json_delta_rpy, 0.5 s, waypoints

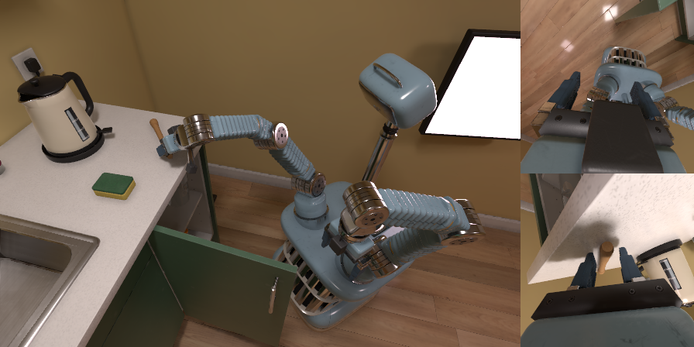R 568 -347 936, 29 -67 -68, 96 20 20, 43. L 321 203 878, 0 0 -100, 0 -100 0, 94. Camera 690 388 1555, -37 -58 -72, -85 52 2

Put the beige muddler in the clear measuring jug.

{"right": {"position": {"x": 0.0, "y": 0.2, "z": -3.6}, "rotation": {"roll": 0.5, "pitch": -0.1, "yaw": 0.1}, "grip": 0.03}, "left": {"rotation": {"roll": 0.0, "pitch": -0.1, "yaw": 0.0}}}
